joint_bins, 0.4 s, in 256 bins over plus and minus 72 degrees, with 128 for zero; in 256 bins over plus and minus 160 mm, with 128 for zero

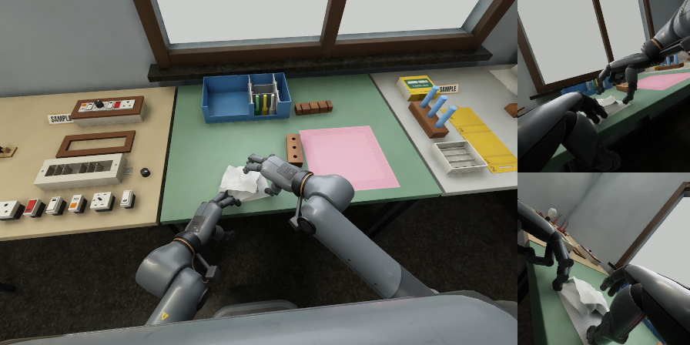R joints -10 31 -34 126 24 -31 -5, 470 -39 817, 38 36 -85, 61 59 52, 64, tips 17 6 123, 27 87 125, 6 87 124, -13 40 67. L joints -34 22 -38 129 -4 -23 27, 376 40 782, 29 -50 -82, -89 16 -42, 64, tips 17 -7 124, 27 -86 125, 6 -87 124, -13 -40 67. Torso joints 620. Base. Camera 119 -6 1363, 56 -5 -82, -9 -100 0

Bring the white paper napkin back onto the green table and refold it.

128 129 128 128 129 128 128 179 128 130 128 128 128 128 128 128 128 128 128 128 128 128 128 128 128 128 128 168 128 128 128 128 128 128 128 129 129 128 128 128 128 128 128 128
